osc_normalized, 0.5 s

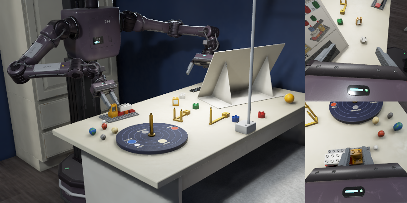R 522 -241 65, 78 -7 -62, -11 -99 -2, 31. L 556 297 113, 21 -79 -57, -97 -26 0, 110. Base. Camera 1848 -1189 604, -71 63 -31, 67 74 -3

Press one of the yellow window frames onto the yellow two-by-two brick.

[0.024, -0.006, 0.070, -0.008, -0.004, 0.000, 0.99, 0.005, -0.001, -0.003, 0.000, 0.000, 0.000, -1.00, 0.000, 0.000, 0.000]
